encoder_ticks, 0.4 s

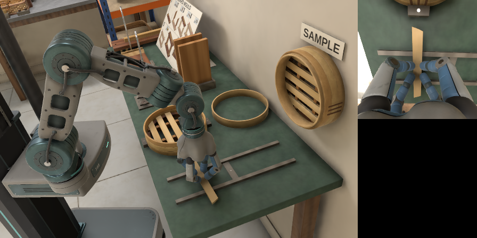R joints 54 -66 21 110 0 48 31, 517 -61 31, 0 0 -100, 94 -33 0, 22, tips 0 -20 156, 21 0 156, 0 21 156, -21 0 155. Torso joints 473. Base. Camera 624 -701 720, -17 79 -59, 98 11 -15
2665,1298,2289,3305,2051,2596,2397,22,0,-20,156,21,0,156,0,21,156,-21,0,155,473,0,0,2048

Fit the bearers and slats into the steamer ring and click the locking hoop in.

2649,1303,2225,3287,2052,2677,2406,8,0,-10,151,3,0,146,0,3,146,-4,0,146,473,0,0,2048
